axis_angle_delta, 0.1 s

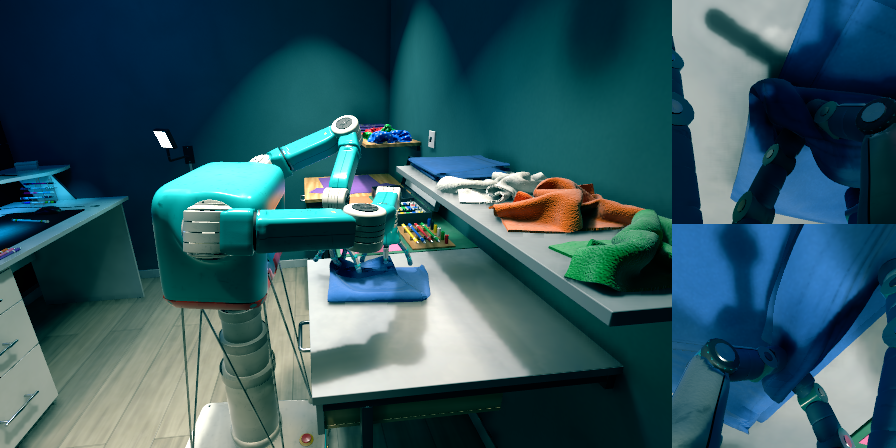R 452 98 813, -1 10 -99, 18 98 10, 2, tips 0 -6 119, 75 0 122, 0 9 120, -75 0 122. L 298 82 812, -1 -1 -100, 52 85 -1, 2, tips 0 26 122, 83 0 119, 0 10 118, -75 0 122. Base. Camera 308 -913 1298, -1 94 -33, 100 0 -3

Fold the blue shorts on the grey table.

right position: 0.1 1.0 -1.7; rotation: 0.94 0.15 -0.30 1.7; gripper: 0.0; thumb: 0.0 1.8 -1.5; index: 0.0 0.0 0.0; middle: 0.0 -3.1 -2.6; ring: 0.0 0.0 0.0
left position: -0.1 1.0 -1.6; rotation: 0.90 -0.43 -0.11 0.1; gripper: 0.0; thumb: 0.0 -2.7 -1.5; index: 0.2 0.0 -0.2; middle: 0.0 2.7 -3.0; ring: 0.0 0.0 0.0
base: 0.0 0.0 0.0
